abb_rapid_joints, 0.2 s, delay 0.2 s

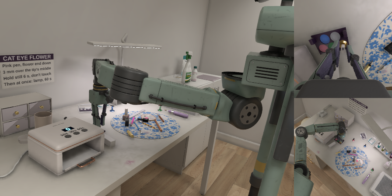R joints -44 101 93 92 -101 -87 -26, 774 -24 48, 0 0 -100, -38 -93 0, 17. Torso joints 574. Base. Camera 204 774 458, 39 -88 -28, -90 -42 9
MoveAbsJ [-43.5,100.9,93.2,91.8,-100.9,-86.7,-25.5], vmax, fine, tool0;
g_MoveTo 17.4;
Set_torso [574.3];
Set_base [0.0,0.0,0.0];

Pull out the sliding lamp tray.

MoveAbsJ [-43.6,101.7,91.9,91.6,-101.8,-88.1,-25.4], vmax, fine, tool0;
